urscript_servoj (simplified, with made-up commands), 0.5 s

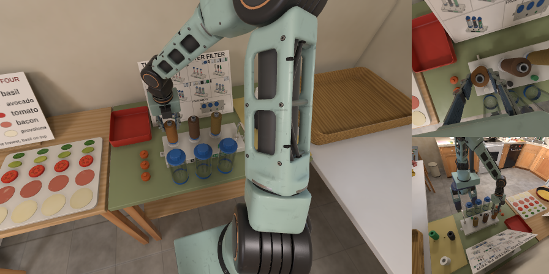R joints 19 34 43 112 -45 39 53, 519 118 148, 20 -1 -98, -2 -100 0, 44. Torso joints 385. Base. Head -15 52. Camera -7 115 715, 60 -16 -78, -26 -96 0
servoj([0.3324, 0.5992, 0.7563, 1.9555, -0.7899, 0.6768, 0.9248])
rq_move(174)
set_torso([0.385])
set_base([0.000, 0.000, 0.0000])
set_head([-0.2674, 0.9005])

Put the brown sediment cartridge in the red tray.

servoj([0.4531, 0.4911, 0.9104, 1.8973, -0.6430, 0.8317, 0.7946])
rq_move(194)
set_head([-0.2661, 0.8988])
